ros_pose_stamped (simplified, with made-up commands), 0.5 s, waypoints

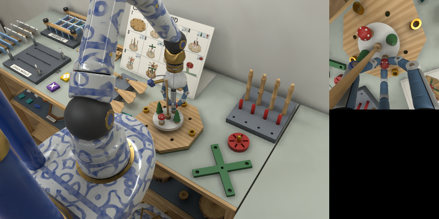R 428 39 86, -18 -5 -98, 85 50 -17, 21, tips 0 -17 146, 17 10 146, -16 9 146. Base. Camera -183 -447 879, 52 46 -72, 60 -80 -8
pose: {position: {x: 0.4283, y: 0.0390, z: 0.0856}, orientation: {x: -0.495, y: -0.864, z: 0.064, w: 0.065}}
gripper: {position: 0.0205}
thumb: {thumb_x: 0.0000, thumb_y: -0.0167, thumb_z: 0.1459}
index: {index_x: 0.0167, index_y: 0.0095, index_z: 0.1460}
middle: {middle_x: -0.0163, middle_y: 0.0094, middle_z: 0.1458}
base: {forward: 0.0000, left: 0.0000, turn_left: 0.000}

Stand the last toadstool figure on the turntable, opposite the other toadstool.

pose: {position: {x: 0.4289, y: 0.0382, z: 0.0860}, orientation: {x: -0.495, y: -0.864, z: 0.064, w: 0.065}}
gripper: {position: 0.0249}
thumb: {thumb_x: 0.0000, thumb_y: -0.0194, thumb_z: 0.1463}
index: {index_x: 0.0181, index_y: 0.0106, index_z: 0.1462}
middle: {middle_x: -0.0185, middle_y: 0.0108, middle_z: 0.1462}
